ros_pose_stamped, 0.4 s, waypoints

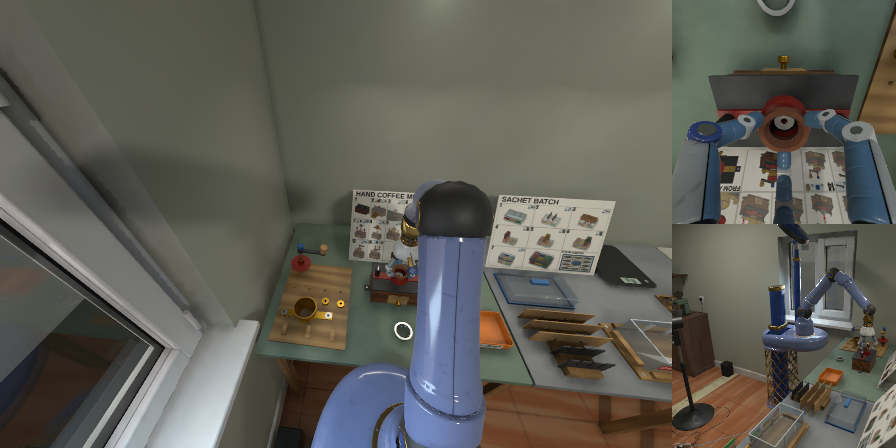R 515 -75 126, 0 0 -100, 59 81 0, 51, tips 0 -34 146, 30 17 146, -29 17 146. Base. Head 0 42. Camera 24 151 783, 74 0 -67, 0 -100 0
pose: {position: {x: 0.5147, y: -0.0749, z: 0.1259}, orientation: {x: -0.309, y: -0.951, z: 0.001, w: 0.002}}
gripper: {position: 0.0515}
thumb: {thumb_x: 0.0000, thumb_y: -0.0340, thumb_z: 0.1459}
index: {index_x: 0.0296, index_y: 0.0167, index_z: 0.1462}
middle: {middle_x: -0.0287, middle_y: 0.0168, middle_z: 0.1460}
base: {forward: 0.0000, left: 0.0000, turn_left: 0.000}
head: {pan: 0.000, tilt: 0.731}

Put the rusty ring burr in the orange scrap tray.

pose: {position: {x: 0.5101, y: -0.0790, z: 0.1448}, orientation: {x: -0.309, y: -0.951, z: 0.001, w: 0.002}}
gripper: {position: 0.0366}
thumb: {thumb_x: 0.0000, thumb_y: -0.0172, thumb_z: 0.1401}
index: {index_x: 0.0076, index_y: 0.0043, index_z: 0.1368}
middle: {middle_x: -0.0070, middle_y: 0.0041, middle_z: 0.1365}
base: {forward: 0.0003, left: 0.0004, turn_left: 0.000}
head: {pan: -0.001, tilt: 0.730}
